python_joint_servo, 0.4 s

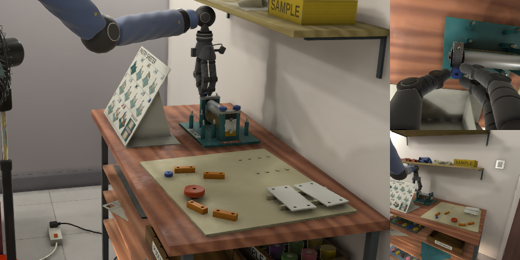R joints 43 10 -7 52 57 -101 68, 950 -426 906, -3 -4 -100, -59 -80 5, 16, tips 0 -20 177, 15 19 178, -15 19 179. Torso joints 931. Base. Camera -1007 -1558 1464, 82 49 -30, 52 -85 4
arm.servo_j([0.753, 0.170, -0.129, 0.909, 0.996, -1.768, 1.195])
arm.gripper.move(0.016)
arm.move_thumb(0.000, -0.020, 0.177)
arm.move_index(0.015, 0.019, 0.178)
arm.move_middle(-0.015, 0.019, 0.179)
torso.move(0.931)
base.move(0.000, 0.000, 0.000)

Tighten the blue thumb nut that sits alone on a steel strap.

arm.servo_j([0.683, 0.175, -0.071, 1.046, 0.692, -1.763, 0.795])
arm.gripper.move(0.024)
arm.move_thumb(0.000, -0.024, 0.177)
arm.move_index(0.015, 0.023, 0.178)
arm.move_middle(-0.015, 0.022, 0.179)
